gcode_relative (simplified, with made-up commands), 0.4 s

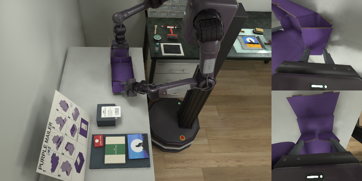R 507 -133 81, -3 14 -99, -99 -17 0, 93. L 464 161 67, 61 -44 -65, -13 76 -64, 45. Base. Camera 394 1023 1157, -1 -61 -79, -100 -5 5

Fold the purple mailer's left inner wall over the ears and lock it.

T2 G91 G1 X6.0 Y-34.8 Z14.3 A-1.0 B-0.1 C0.0 S45.0
